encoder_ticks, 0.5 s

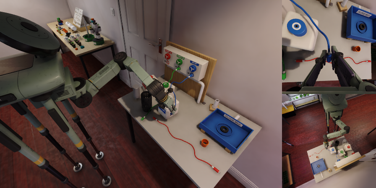R joints -19 109 87 107 100 81 -111, 720 -305 169, 48 -9 -87, 27 -93 25, 13. Torso joints 615. Base. Camera 316 -769 864, 29 68 -67, 89 -45 -7
1833,3284,3038,3267,3184,2974,787,13,615,0,0,2048

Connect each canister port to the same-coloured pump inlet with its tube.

1716,3304,3075,3473,3578,3029,783,0,615,0,0,2048
